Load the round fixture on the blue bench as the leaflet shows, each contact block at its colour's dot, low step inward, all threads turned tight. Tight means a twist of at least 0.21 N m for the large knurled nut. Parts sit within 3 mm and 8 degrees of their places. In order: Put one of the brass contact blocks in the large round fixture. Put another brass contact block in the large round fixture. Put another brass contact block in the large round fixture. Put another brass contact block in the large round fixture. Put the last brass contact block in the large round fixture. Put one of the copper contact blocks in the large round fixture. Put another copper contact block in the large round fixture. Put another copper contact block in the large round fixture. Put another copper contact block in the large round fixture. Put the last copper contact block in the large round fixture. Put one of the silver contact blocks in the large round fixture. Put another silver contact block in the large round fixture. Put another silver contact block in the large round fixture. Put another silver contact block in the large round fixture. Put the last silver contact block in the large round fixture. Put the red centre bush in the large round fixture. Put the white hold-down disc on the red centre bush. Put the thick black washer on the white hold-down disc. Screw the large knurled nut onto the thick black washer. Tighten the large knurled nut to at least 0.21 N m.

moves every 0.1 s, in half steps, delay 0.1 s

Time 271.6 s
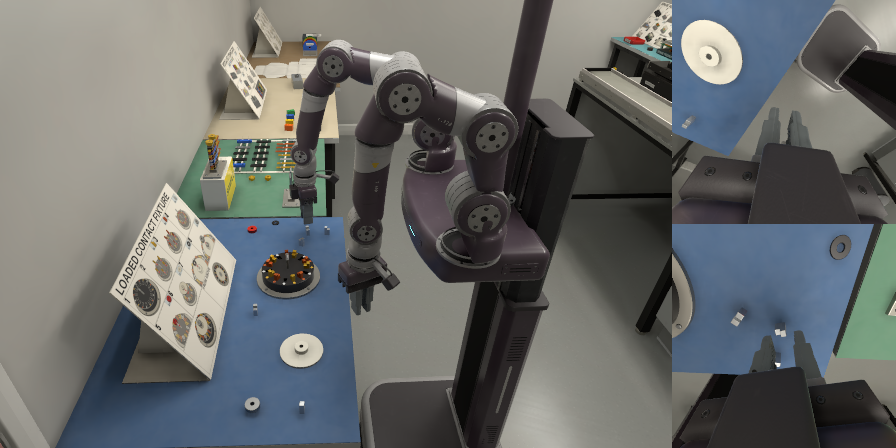C534 R477706562500600500473500596026e501583556 L514691448500600500590499543014e527565448

hold
R502510501 Le482498502
R502522501
R502528501
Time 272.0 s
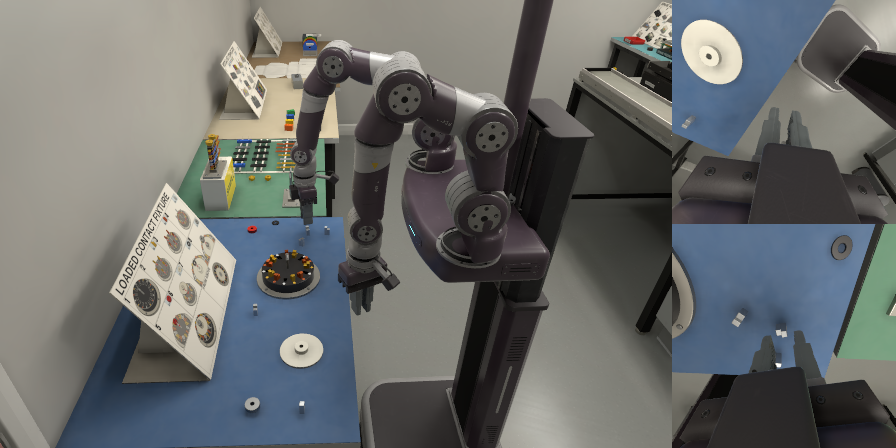C534 R477707562500600500473500596026e500583556 L514691448501600500590499543014e526565448

R503524499
R503514499499498502500 L503496499499500502500
R503508499
hold
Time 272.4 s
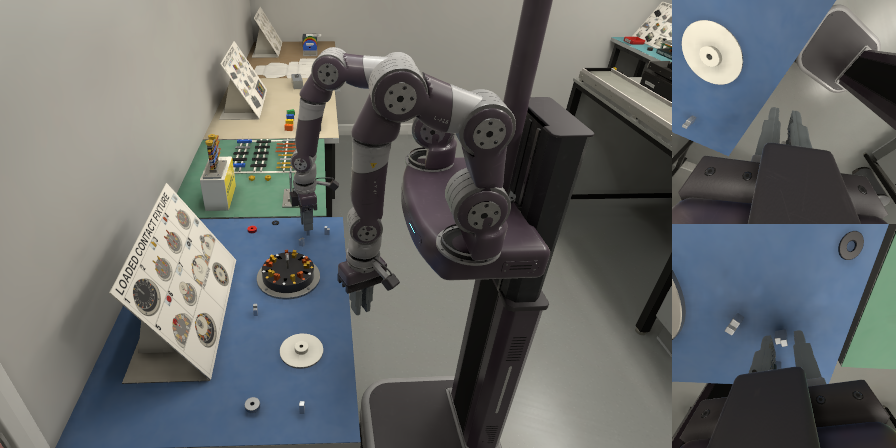C534 R477712562500600500473500596026e498588557 L514691448500600500591500542014e525564448

L502500501
R503498499500500500474
hold
hold
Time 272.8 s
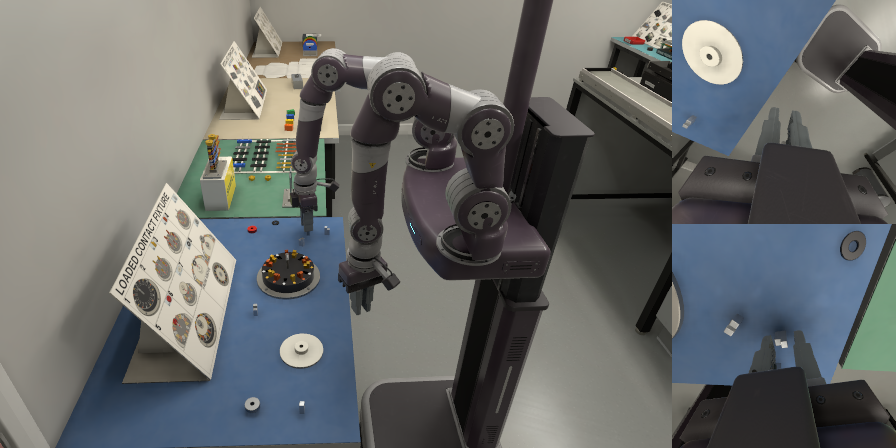C534 R477713562500600500472500596015e498588557 L514691448500600500591500542014e524564448

hold
hold
hold
R499476496
R494452485500498500500
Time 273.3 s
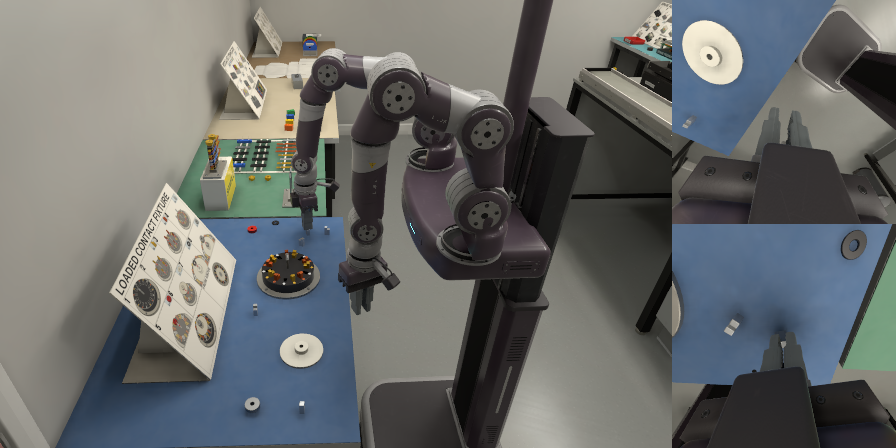C534 R477712561500600500472500596007e498588557 L514691448500600500591500542014e524564448

R485430459500492500500
R473422431500486500500
R462430408500482500500
R456446396499478497500
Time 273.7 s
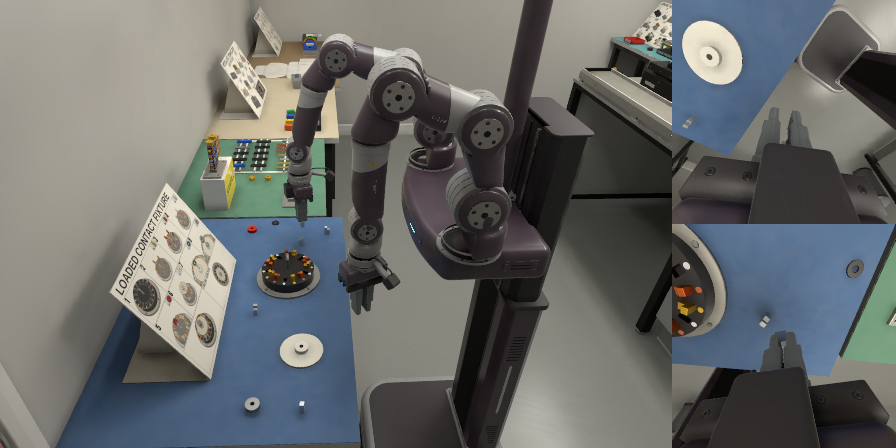C534 R473698551499600501466499594007e502578550 L514691448500600500591500542014e524564448

R451466390498478499500
R453486391498480499500
R460514403497484501500
R469536424497488501500
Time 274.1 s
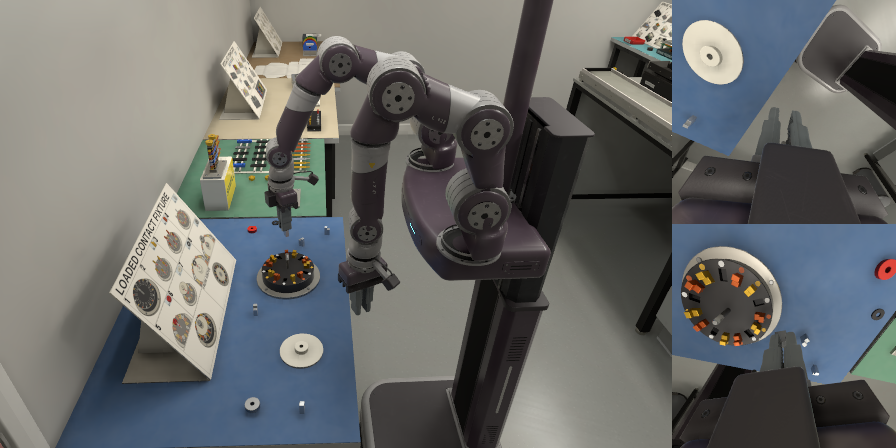C534 R462692528501600501452499588007e501576535 L514691448500600500591500542014e524564448

R482542455
R494534481
R499520496
hold
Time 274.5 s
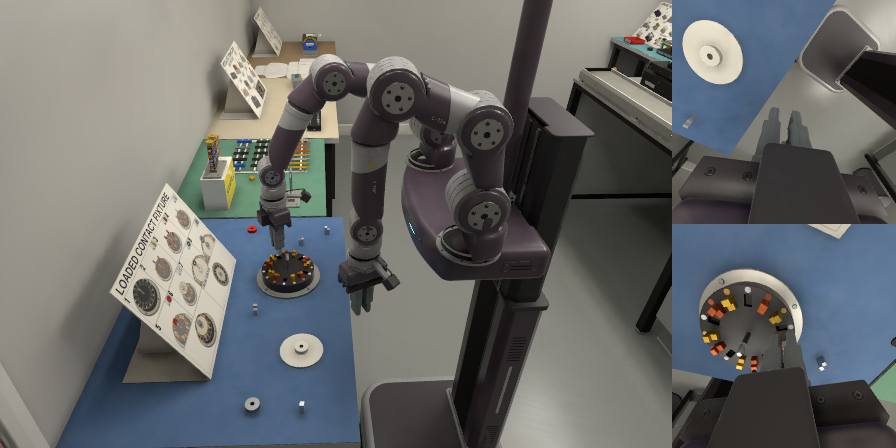C534 R459700520500600500448500586007e497584528 L514691448500600500591500542014e524564448

hold
hold
R502500501
R502506501
R504508501500498500500
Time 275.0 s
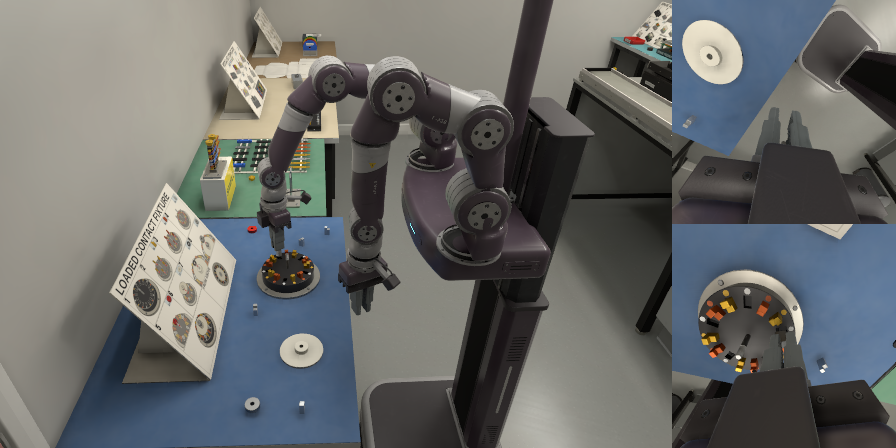C534 R459701520500600500448500586007e497585528 L514691448500600500591500542014e524564448

R504508501
R502506501
R502506501
R502506501
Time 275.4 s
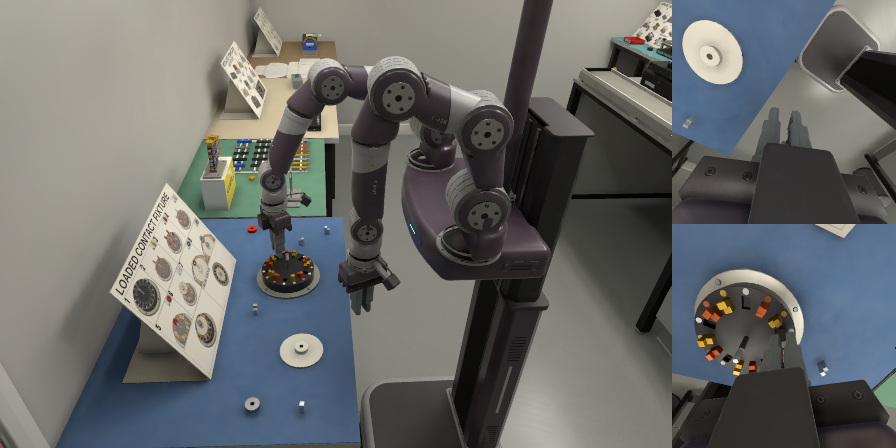C534 R459703520500600500448500585007e496587528 L514691448500600500591500542014e524564448

R502508501
R502508501
R503510499
R503508499
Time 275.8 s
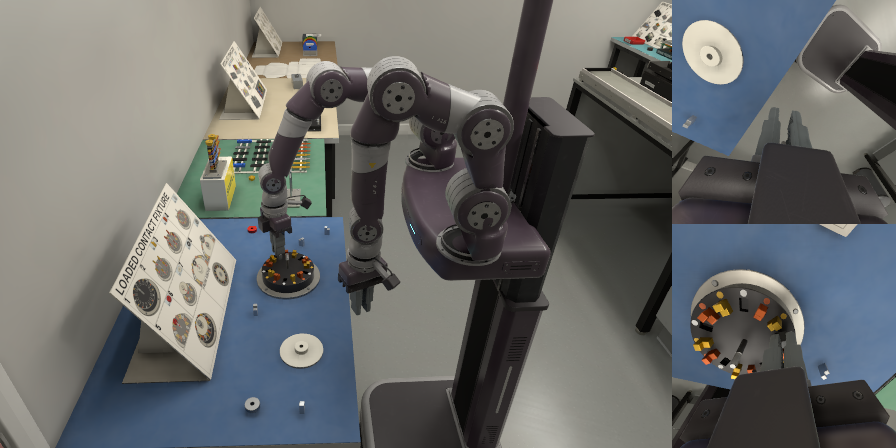C534 R459705520500600500448500585007e496588528 L514691448500600500591500542014e524564448

hold
hold
hold
R502498501500500500510
R502498501500500500507
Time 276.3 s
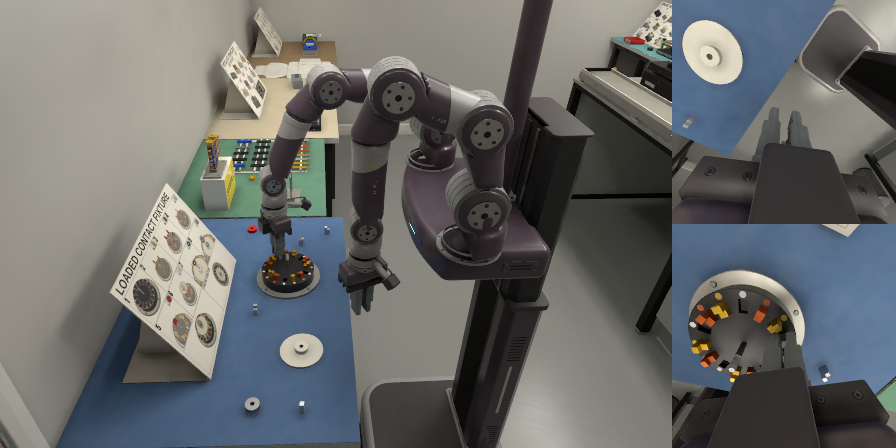C534 R459706520500600500448500585007e495589527 L514691448500600500591500542014e524564448

hold
hold
R504490501
R505474504
